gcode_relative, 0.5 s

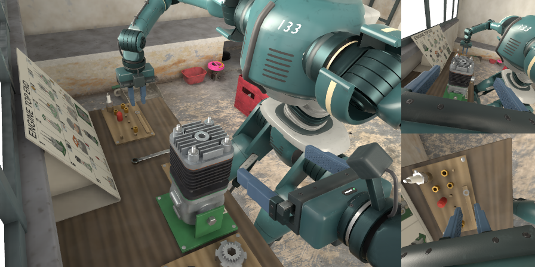R 330 -328 799, -2 -1 -100, -100 0 2, 25. L 311 305 1072, 1 -97 -26, -100 -1 0, 110. Base. Camera 563 511 1366, -39 -67 -63, -89 45 6

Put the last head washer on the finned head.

T1 G91 G1 X-2.3 Y-17.8 Z-18.2 A-0.4 B0.1 C0.2 S24.9
